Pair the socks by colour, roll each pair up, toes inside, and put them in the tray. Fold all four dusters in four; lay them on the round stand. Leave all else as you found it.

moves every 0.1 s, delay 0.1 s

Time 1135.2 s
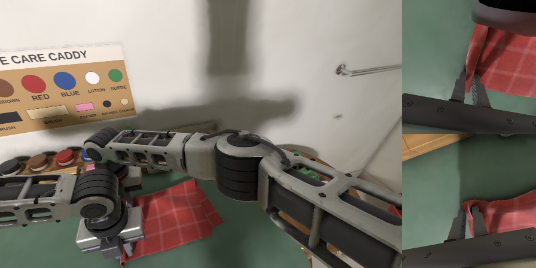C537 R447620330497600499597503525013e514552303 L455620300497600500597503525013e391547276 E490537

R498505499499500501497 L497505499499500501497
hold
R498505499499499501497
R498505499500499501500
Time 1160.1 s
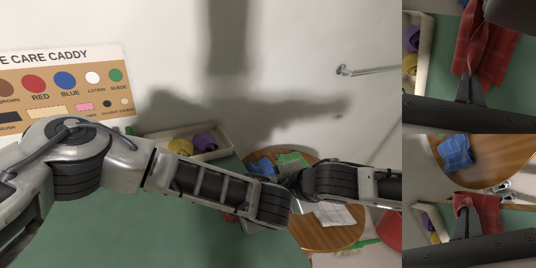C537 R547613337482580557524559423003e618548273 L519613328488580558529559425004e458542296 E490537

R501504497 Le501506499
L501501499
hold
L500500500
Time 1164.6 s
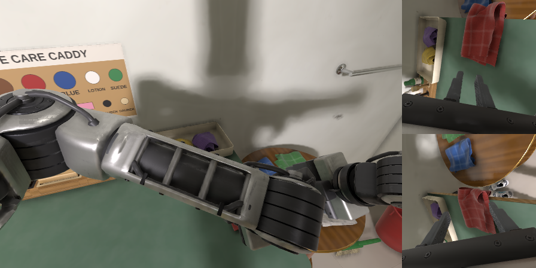C537 R556594325478578558528562427076e626531254 L514588312491579560523561424024e450532298 E490537

R506491504504497502500 L477474498503503502500e478480499
R506492504504497502500 L477474499503502502500e480469496
R506493504503497502500 L476475499503502502500e479468494
R505493504503498502500 L476475499502502502500e474478494
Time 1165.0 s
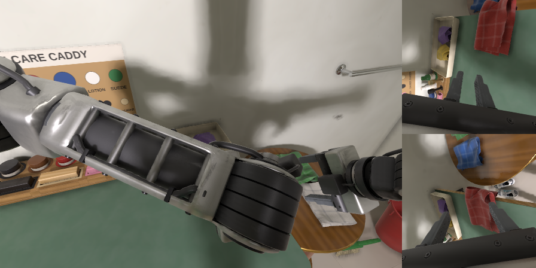C537 R558589327472574561529567432076e626528249 L504576312492575565518565427024e441521297 E490537

R505493504504498502500 L475475500502502501500
R505493504504497502500 L474476501503502501500
R505494504503497502500 L474476502503503502500
R504494504504498502500 L474477502503503502500
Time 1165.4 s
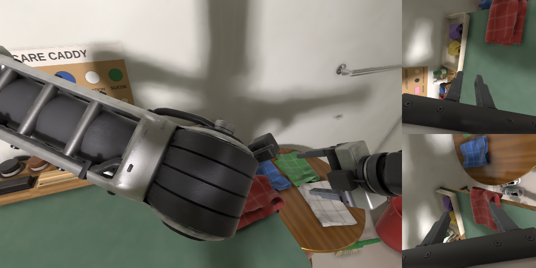C537 R561586329468570564530572437076e626525245 L493565311493573568515569429024e429513294 E490537

R504494503504498501500 L474478502503502502500
R503495503503497501500 L473478503503502502500
R503495504503497502500 L472479504502502502500
R503496504504498502500 L472480504502502501500
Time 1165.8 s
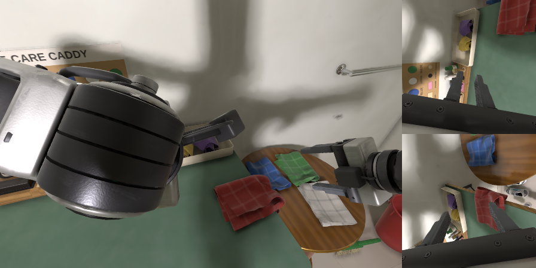C537 R562584331464566566531576442076e626523242 L481555313494569572510572431024e415508289 E490537

R503497503504498502500 L472480504503502501500
R502497503503497502500 L472480505503503502500
R502497503503497502500 L472482505503503502500
R502498502503498501500 L473484505
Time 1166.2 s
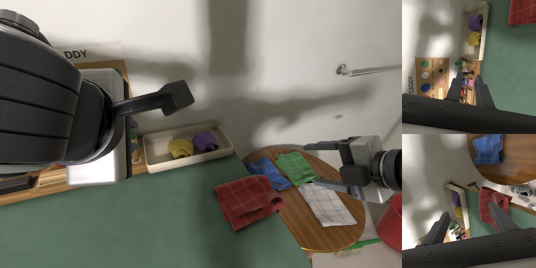C537 R563582332459561568530579447076e626522241 L469546315495567575505575434024e400507279 E490537

R501499501502499501500 L479488505502501501500
R501500501501499501500 L485491504e484499484
R500500501501499501500 L493496502
L498499500500500500500
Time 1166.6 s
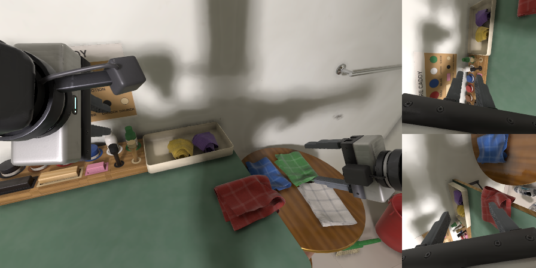C537 R564582333456558569530582451076e626521240 L459540317496564577503577436024e390508270 E490537

L500500500
hold
R500500500
R500499502501500500500
R501497508503500501500
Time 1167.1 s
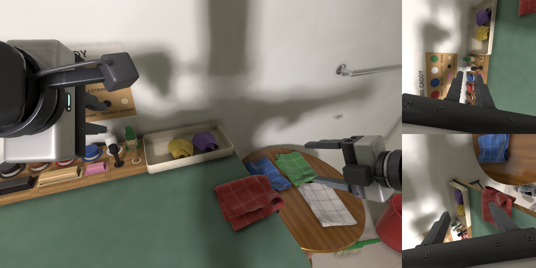C537 R564582333456557569530582452076e626521240 L459540317496564577503577436024e389508270 E490537

R501494515506500504500
R502490520508499506500
R502487525511497507500
R501485528513496507500
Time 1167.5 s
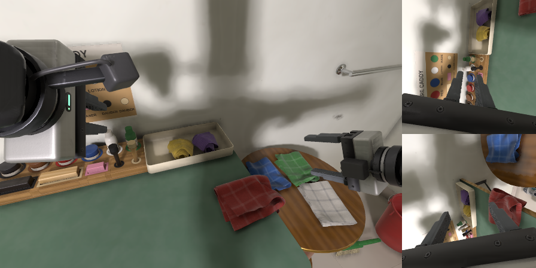C537 R564578340452547574525588460076e626524244 L459540317496564577503577436024e389508270 E490537

R500484529515494508500e501514515
R500483527516492509500e500516517
R498484523515489509500e499515519
R495487518514487509500e497515521
